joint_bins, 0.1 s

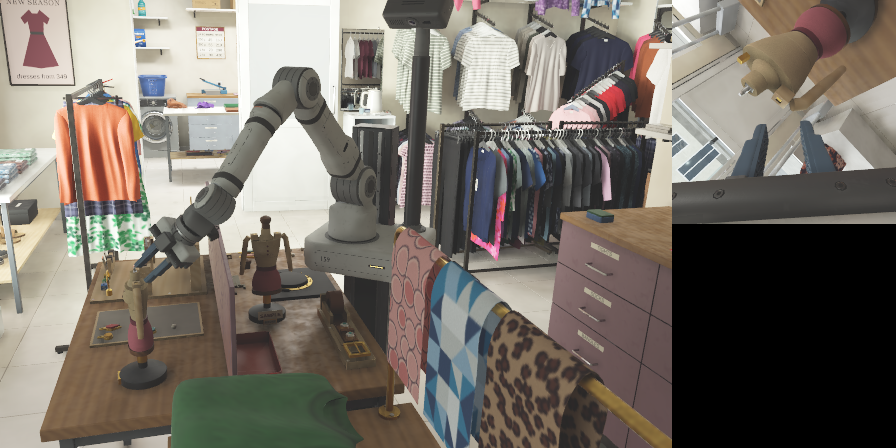R joints 12 39 95 -69 41 49, 673 -270 302, 24 -68 -69, 24 74 -63, 32. Torso joints 607. Base. Camera 1668 553 786, -90 -34 -29, -36 93 2

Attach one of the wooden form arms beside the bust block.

129 129 121 145 133 141 74 128 128 128 128
